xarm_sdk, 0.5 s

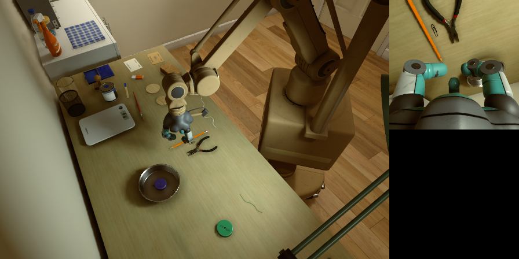R 475 354 857, -4 15 -99, 3 99 15, 29, tips 0 -25 109, 22 12 110, -22 12 110. Camera 236 893 1608, 20 -60 -77, -96 -27 -4
arm.set_servo_cartesian([475.4, 354.3, 856.5, 171.5, -2.6, 178.6])
arm.set_gripper_position(185)
arm.move_thumb(0.0, -24.7, 109.5)
arm.move_index(21.6, 12.5, 109.8)
arm.move_middle(-21.6, 12.5, 109.5)

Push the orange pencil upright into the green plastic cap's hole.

arm.set_servo_cartesian([469.3, 302.2, 829.8, 179.3, 0.5, 220.8])
arm.set_gripper_position(184)
arm.move_index(21.6, 12.1, 109.9)
arm.move_middle(-21.7, 12.1, 109.6)
